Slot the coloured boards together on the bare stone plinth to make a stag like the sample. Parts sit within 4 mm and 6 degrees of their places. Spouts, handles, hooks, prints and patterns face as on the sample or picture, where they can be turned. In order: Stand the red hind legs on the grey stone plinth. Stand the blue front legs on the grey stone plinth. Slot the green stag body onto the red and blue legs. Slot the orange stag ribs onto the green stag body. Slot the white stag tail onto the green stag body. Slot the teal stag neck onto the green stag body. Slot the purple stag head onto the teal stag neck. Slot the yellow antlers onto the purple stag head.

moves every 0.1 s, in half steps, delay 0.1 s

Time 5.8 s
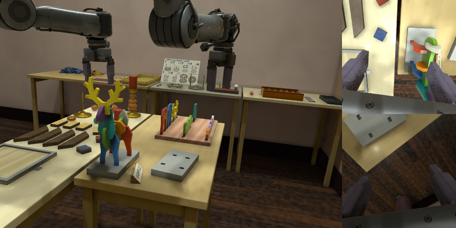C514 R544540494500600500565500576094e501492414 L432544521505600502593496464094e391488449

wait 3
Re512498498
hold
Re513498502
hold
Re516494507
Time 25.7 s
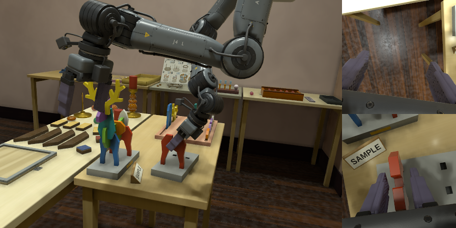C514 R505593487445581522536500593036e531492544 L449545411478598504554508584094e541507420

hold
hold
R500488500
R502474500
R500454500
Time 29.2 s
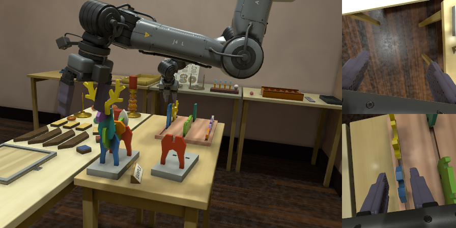C514 R504579619514582556597500476036e574492595 L449545411478598504554508584094e541507420

hold
hold
R500508500
R500520500
R500534498
R500544498
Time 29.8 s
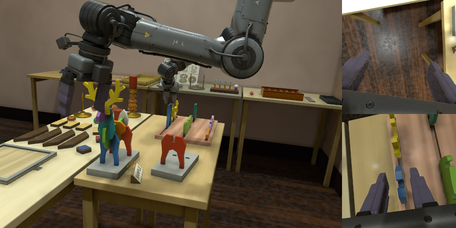C514 R503582619513582556597500476036e573492595 L449545411478598504554508584094e541507420

R500546500
R500544500
R500534500
R500522500
R500510500
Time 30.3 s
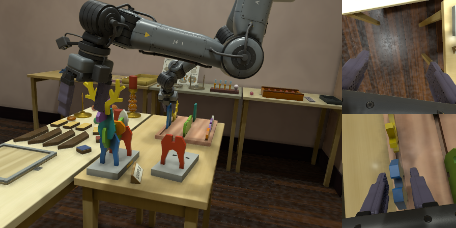C514 R503593618514582556597500476036e567493593 L449545410478598504554508584094e541507420

R500504500
hold
hold
R500500500500500500464
hold
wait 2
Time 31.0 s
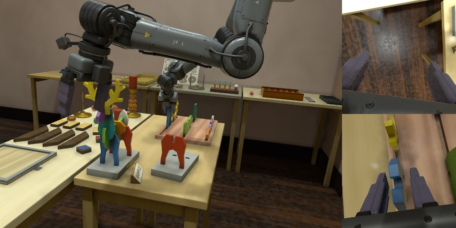C514 R503594619513582556597500476031e566493592 L449545411478598504554508584094e541507420

hold
hold
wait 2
R500490500
R500480500
R500466500
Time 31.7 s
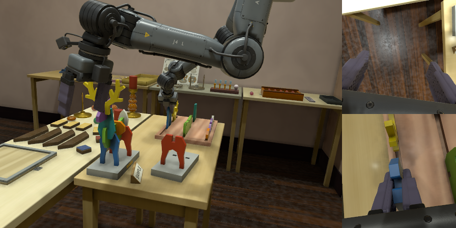C514 R503593618513582556597500476015e567493592 L449545410478598504554508584094e541507420

R501454494500498498500
R501450482500494498500
R504454467500488498500
R505468442500478498500
R507484419499470496500
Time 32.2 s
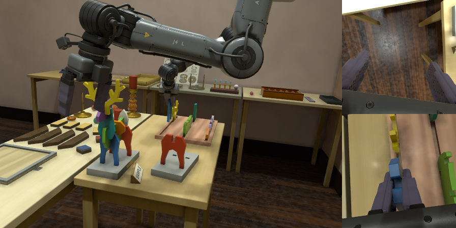C514 R504581614511582556598499481015e574492595 L449545411478598504554508584094e541507420

R508496403501464494500
R509502395501462494500
R508504393499460494500
R507502395499460494500
R506502393501460496500
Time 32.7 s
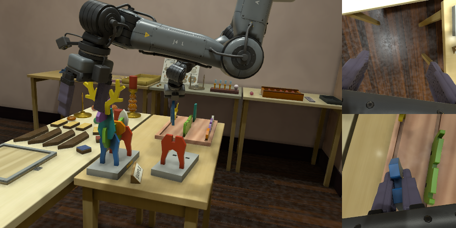C514 R506579588495582557599495516015e574491597 L449545410478598504554508584094e541507420

R508504391501460496500
R510504390501460494500
R510504390501460494500
R508504391503460495500
R508502391503460495500
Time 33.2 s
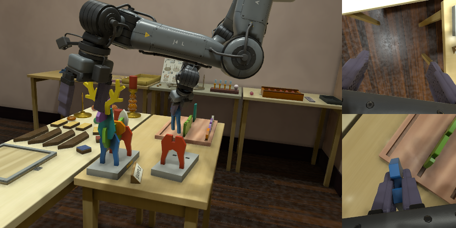C514 R509580558478582553585490552015e562491594 L449545411478598504554508584094e541507420

R508502389503460495500
R510502390503462495500
R510504390503462495500
R510504392504460497500
R508508401504464497500
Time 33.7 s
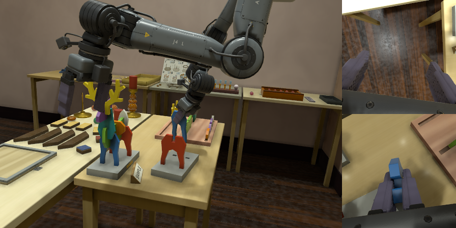C514 R511581527462581544559484579015e547494579 L449545411478598504554508584094e541507420

R506514415504470497500
R505520438504478497500
R503524461502486500500
R503522481500492500500
R501516496
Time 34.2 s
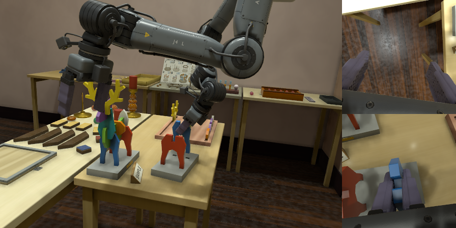C514 R513586507453580536537480591015e539496562 L449545410478598504554508584094e541507420

hold
hold
R500500500
hold
hold
R500504500
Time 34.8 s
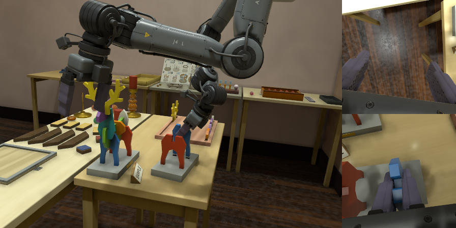C514 R513588506452580536536481591015e538495561 L449545411478598504554508584094e541507420

R500510498
R500510498
R500508500
R498506502
R496502501
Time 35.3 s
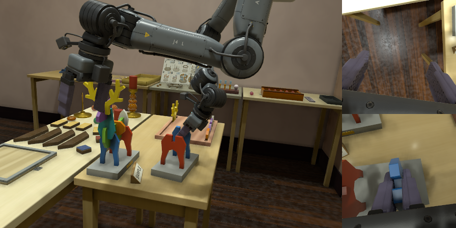C514 R513590506452580536536481591015e537495559 L449545411478598504554508584094e541507420

R496500501
R494500503
R498502500
R502502498
R503502493498500502500
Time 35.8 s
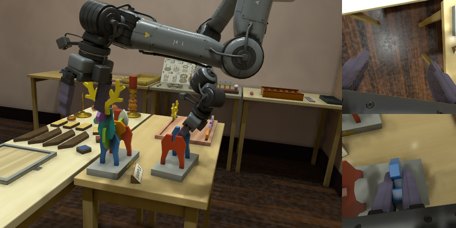C514 R513590506453580536536480591015e537495559 L449545411478598504554508584094e541507420

R501502494496500501500
R500500498493500503500
R500500500489500504500
R499500504487500505500
R501500504487500505500
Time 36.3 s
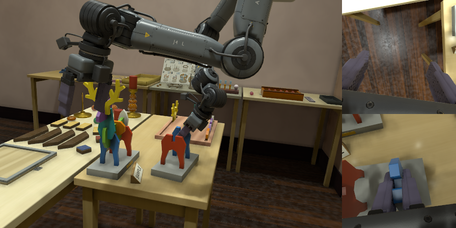C514 R513590506451581532536486592015e536494560 L449545411478598504554508584094e541507420

R501500504489500504500
R503502504491500504500
R503504506491500504500
R501504506491500504500
R501504506492500501500
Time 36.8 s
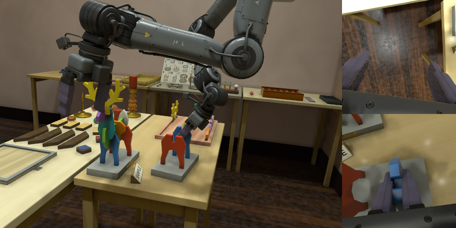C514 R514591508448582524536496593015e531490563 L449545411478598504554508584094e541507420

R501506504494500501500
R503510504
R502510502498500500500
R500506502
hold
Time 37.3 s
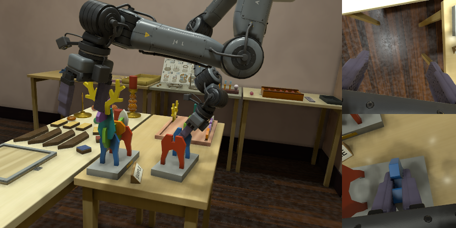C514 R514593509447582521536500593015e528488563 L449545411478598504554508584094e541507420

hold
R500502500500500500521
hold
R500500500
hold
hold
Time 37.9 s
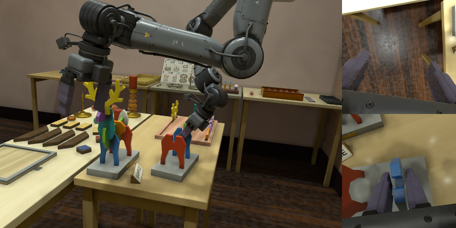C514 R514593509447582521536500593032e528488564 L449545411478598504554508584094e541508420

hold
hold
hold
hold
hold
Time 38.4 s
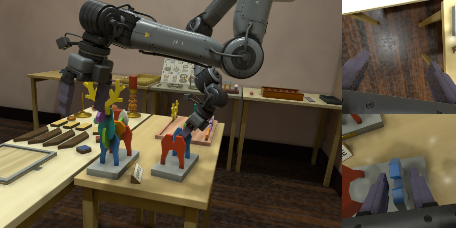C514 R514593509447582521536500593036e528488563 L449545411478598504554508584094e541507420

hold
R500490500
R500474500
R500452500
R500434502
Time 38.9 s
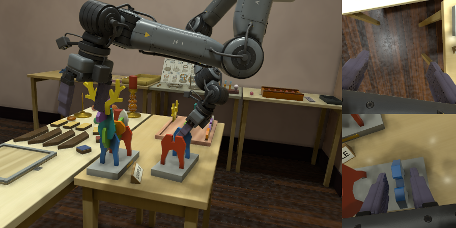C514 R514589509447582521536500593036e528488565 L449545410478598504554508584094e541507420

R502428510500504500500
R502430524500512500500
R505452548500522500500
R509476571500530500500
R513500593500540500500
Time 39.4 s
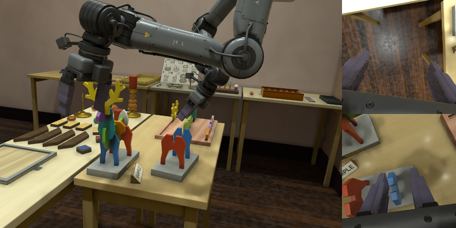C514 R515572517450582526547500588036e536487580 L449545410478598504554508584094e541507420

R514516607500548498500
R517524613500550498500
R517526613500550500500
R517524611500550500500
R516524609498550498500
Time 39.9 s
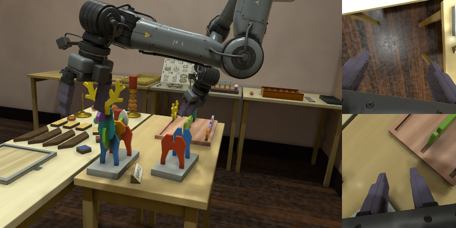C514 R519577547468583545581500558036e554487596 L449545411478598504554508584094e541507420

R518524608498548498500
R518524608500548500500
R516524607498550500500
R516524607498550500500
R516522607500548500500
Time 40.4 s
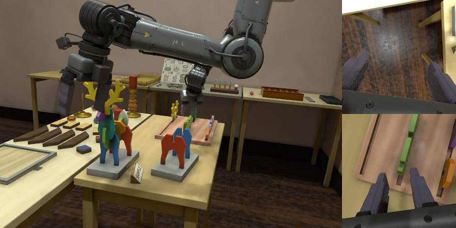C514 R524584577493584553599499514036e578487601 L449545410478598504554508584094e541507420

R515522599500546502500
R513526581500538502500
R510526561498528500500
R503522536498518500500
R501516516500508502500
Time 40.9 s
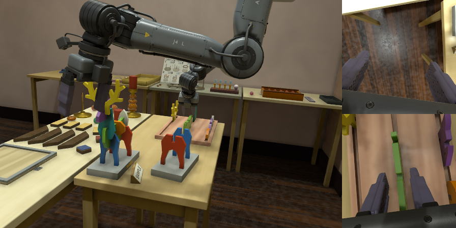C514 R528591599512585551598499478036e590491595 L449545411478598504554508584094e541507420

R499508504
R498502502
R498500500500500500500
hold
hold
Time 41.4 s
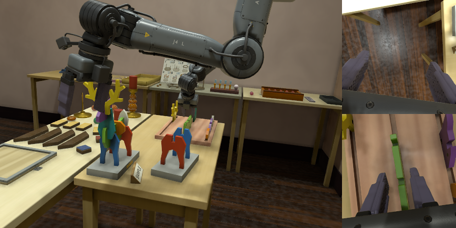C514 R528593601513585551597500476036e589492595 L449545411478598504554508584094e541507420

R500506500e503504493
R500512500
R502520498
R500526500
R498528500
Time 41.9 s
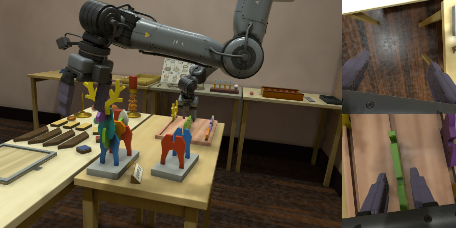C514 R528596600513585551597500477036e588493593 L449545411478598504554508584094e541507420

R500528500
R500520500
R500512500
R500506500
hold
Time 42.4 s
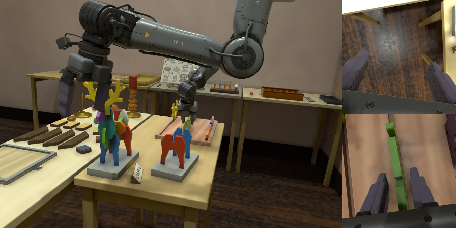C514 R528602600513585551597500476036e584494592 L449545411478598504554508584094e541507420

hold
hold
R500500500500500500464
hold
hold
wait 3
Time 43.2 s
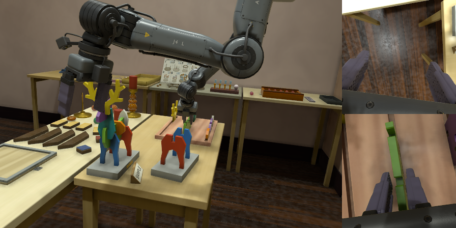C514 R528602600513585551597500477018e584494592 L449545411478598504554508584094e541507420

hold
hold
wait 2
R500488500
R500474500
R500454502
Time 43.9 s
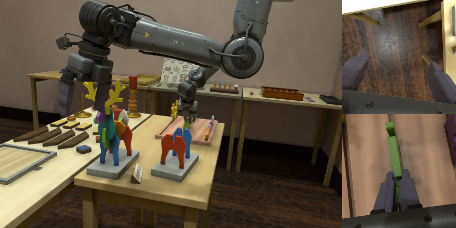C514 R528600600512585551597500477011e585494592 L449545410478598504554508584094e541507420

R500436498500498500500
R498428488500490500500
R496432476500480498500
R489448461502466498500
R484464448502452498500
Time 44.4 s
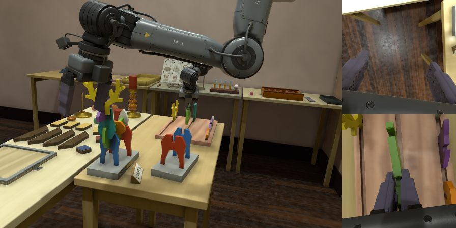C514 R527583596507585552599499488011e594490596 L449545411478598504554508584094e541507420

R483476440500446498500
R483484434500444498500
R483486432500442498500e433460543
R485486434500442498500e433464531
R489488433500444498500e422466521
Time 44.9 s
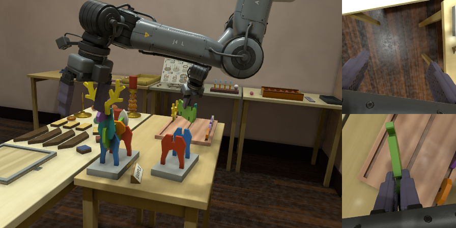C514 R522577579480585549592498540011e580479609 L448545411478598504554508584094e541508420

R487486433500444498500e415470512
R487486431502442498500e409474501
R490486427502440498500
R488484425502438498500
R488484425502438498500
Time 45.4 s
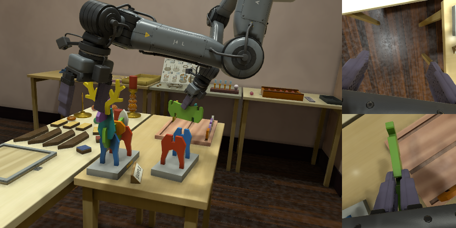C514 R518573559458585532556496583011e555471611 L449545410478598504554508584094e541508420

R490486427502438500500
R490486427502438500500e424480461
R490484425504438499500e465496474
R496486423502440500500e485502486
R491484422502438500500e495500495
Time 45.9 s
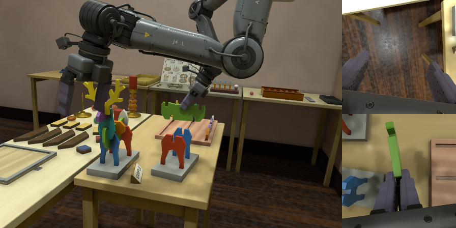C514 R515568538447585505500494600011e533465602 L449545411478598504554508584094e541507420

R489482421502438500500e509502506
R491484422500438500500e519504513
R494484424500438500500e521506512
R494484426502438502500e518508509
R496484423500438502500e515510503
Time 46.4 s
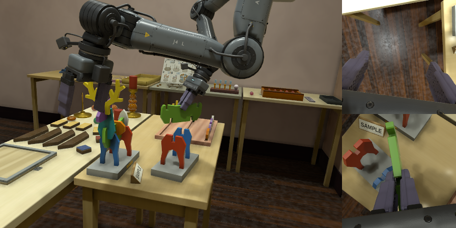C514 R513564517453585476444492582011e535466603 L449545411478598504554508584094e541507420

R496486425500440500500e505512495
R495488432500442500500e481502483
R498498443500452502500
R496508458500464502500
R499518474500478500500
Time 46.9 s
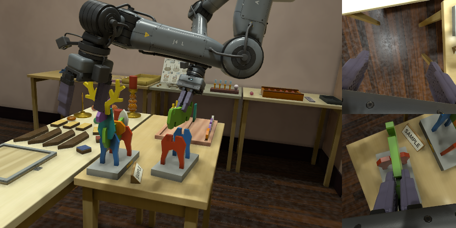C514 R512562498470584456410490543011e532467600 L448545411478598504554508584094e541507420

R500520488500490500500
R501516496
hold
hold
hold
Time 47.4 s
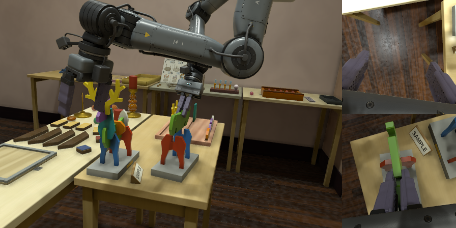C514 R512566496473584454407490536011e529469596 L449545411478598504554508584094e541507420

R498506502
R498512502
R500512502
R500510500
R500510500
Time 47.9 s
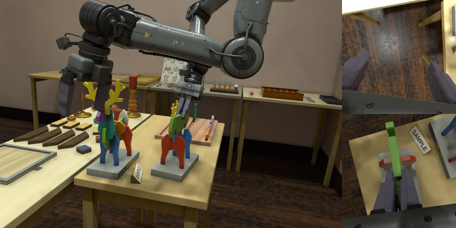C514 R512568496473584454407490537011e529470596 L449545411478598504554508584094e541507420

R502512500
R502516500
R502520500
R502514498
hold
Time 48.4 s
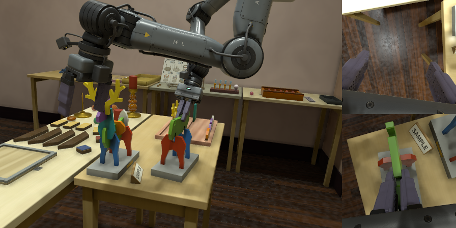C514 R512571496472584454408490537011e530471595 L449545411478598504554508584094e541507420

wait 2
R502510498
R502514498
R502516498
R502518498500498498500
R500518500499498494500
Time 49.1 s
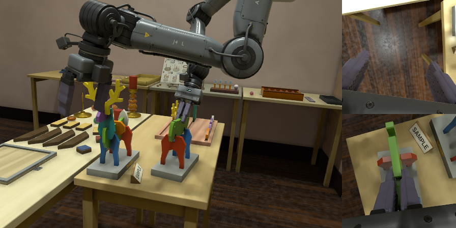C514 R512572496472584454408490537011e530472594 L449545411478598504554508584094e541507420

R500516500496500491500
R498514498496500489500
R498516498496500489500
R498516498496500491500
R500516498
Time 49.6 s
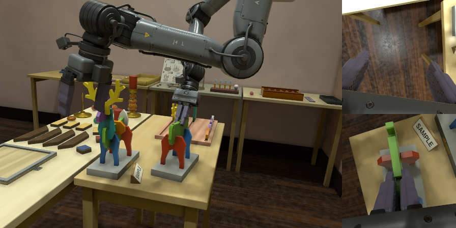C514 R511575496479585451407498536011e529472593 L449545411478598504554508584094e541507420

R499516496
R502516498
R502516498
R502516498
R502516500
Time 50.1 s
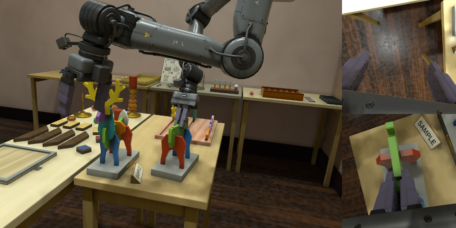C514 R511578496481585451407500536011e529473592 L449545411478598504554508584094e541507420

R502516498
R502514500
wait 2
R502506500500500500525
R500502500
R500500500
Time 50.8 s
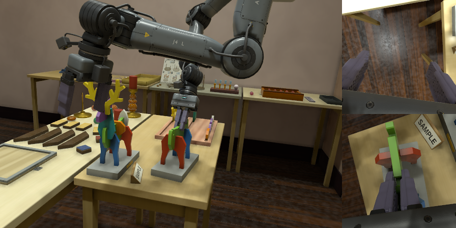C514 R511579496481585451407500536011e530474591 L449545411478598504554508584094e541507420

hold
hold
hold
hold
hold
R500488500
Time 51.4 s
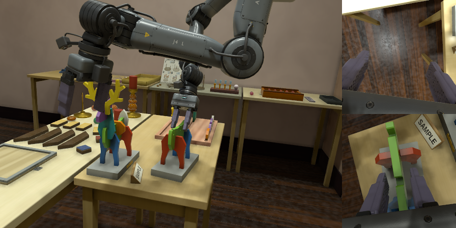C514 R511579496481585451407500536036e530474591 L449545411478598504554508584094e541507420

R500474500
R498452500
R500436502500502500500
R503428506500506500500
R504432511500512500500
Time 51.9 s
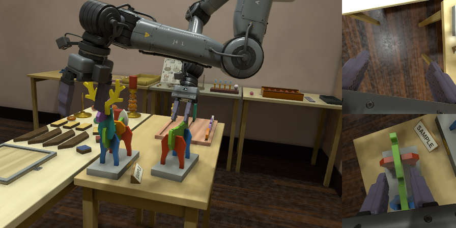C514 R511569496480585451407500537036e529469596 L449545410478598504554508584094e541507420

R506452521500526500500
R512480532500538500500e536500530
R518506543500550500500e552518527
R518522552500560500500e563532521
R521530555498564500500e563538512
